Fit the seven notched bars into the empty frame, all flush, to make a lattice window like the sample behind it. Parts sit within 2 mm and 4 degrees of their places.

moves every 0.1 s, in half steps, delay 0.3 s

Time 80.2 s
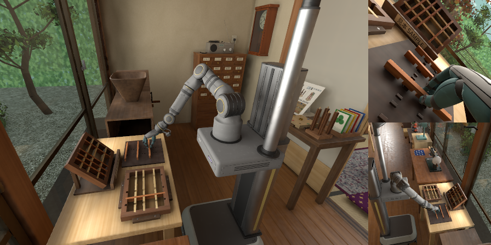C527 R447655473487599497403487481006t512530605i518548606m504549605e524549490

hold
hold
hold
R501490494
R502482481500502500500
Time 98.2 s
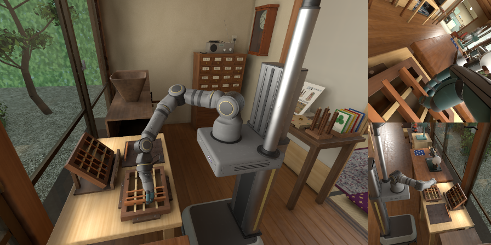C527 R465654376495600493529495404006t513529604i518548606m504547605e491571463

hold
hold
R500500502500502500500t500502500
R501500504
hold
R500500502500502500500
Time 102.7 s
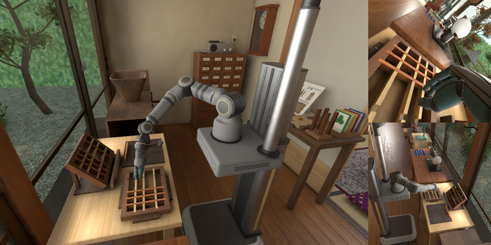C527 R448647407493600493476492403014t513526605i518553606m504553605e505562482

R437500611496566501500
R440500613496566501500
R440500613496568501500
R440500613496566501500
R439500611498566502500
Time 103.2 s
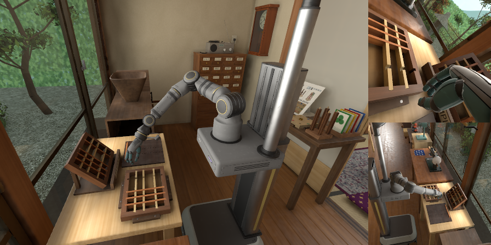C527 R435647430491599493435489425014t513526605i518553606m504553605e510558485

R439502609498562502500
R445508597498548502500
R453518581498530502500
R470524553500514502500
R485526528
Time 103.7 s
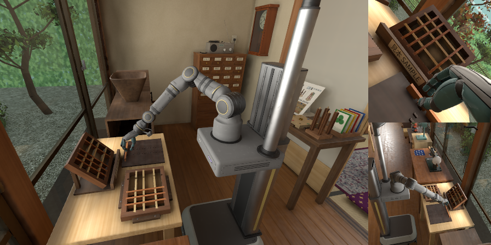C527 R420647457487599496405487472014t513526605i518553606m504553605e506552480

R496518509502502500500
hold
hold
hold
hold
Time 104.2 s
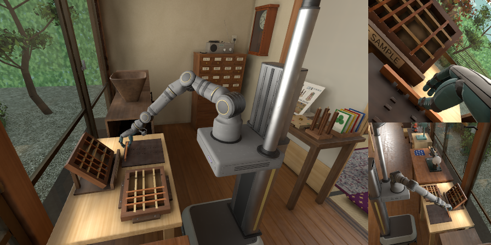C527 R415652467486599497403486481014t513526605i518553606m504553605e505558480

hold
R500500498
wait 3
R500508498
R500518498
R502524498
R500522500
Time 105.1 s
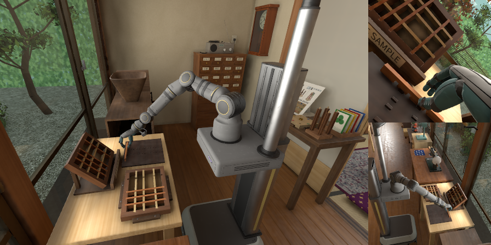C527 R415652467486599498403486481014t513526605i518553606m504553605e505558480

R500514500
hold
hold
R500500500
hold
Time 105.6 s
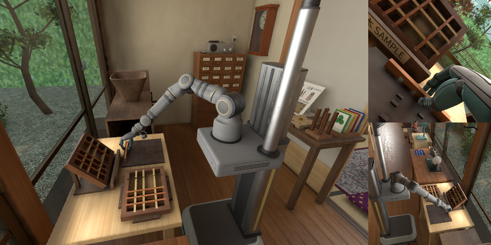C527 R415657466486599498403486481014t513526605i518553606m504553605e504561480

Rt500505500i500496500m500497500
Rt500507500i500494500m500495500
Rm500495500
Rt500507500i500494500m500494500
Rt500503499i500498499m500499499
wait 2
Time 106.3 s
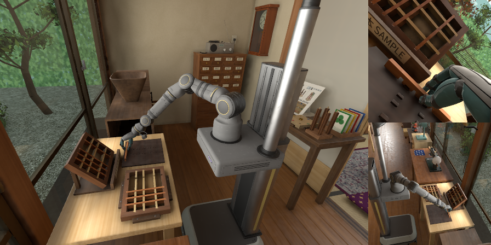C527 R415657466486599498403486481006t512531605i518549606m504549606e504561480

R500494500
R500486500
R500476500
R500468498
R500466498
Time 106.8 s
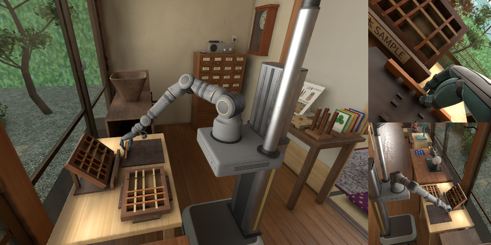C527 R415656466486599498403486481005t512531605i518548605m504549605e504560480

R500470500
R500480500
hold
hold
hold
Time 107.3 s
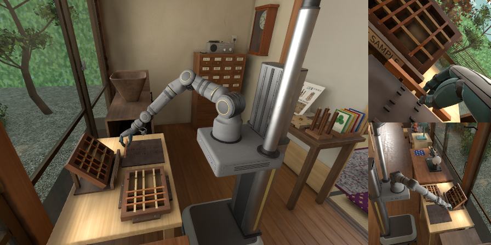C527 R415649466486599498403486481005t512531605i518548605m504549605e505555480

R505492493
R511484483500504500500
R526480460500516498500
R541482441499534496500
R555486421499556496500
R561490418501572496500
